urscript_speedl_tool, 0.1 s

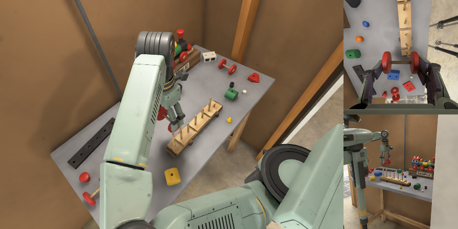R -53 471 337, -1 100 0, 66 0 -75, 77. Base. Camera 667, -7 81 59, 100 9 0

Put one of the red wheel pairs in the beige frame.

speedl(in_tool([0.013, 0.048, 0.136, 0.04, -0.02, -0.19]), a=5)
rq_move(113)
set_base([0.000, 0.000, 0.00])
